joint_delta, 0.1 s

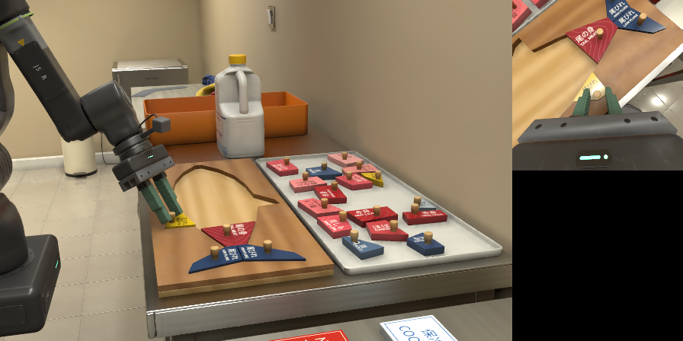R joints 1 18 137 -91 17 122, 403 -72 44, 41 -30 -86, -59 -81 0, 27. Torso joints 450. Base. Camera 372 -1033 417, 19 94 -30, 98 -20 -2

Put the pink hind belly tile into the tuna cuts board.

R474482493599513420500 B500500500
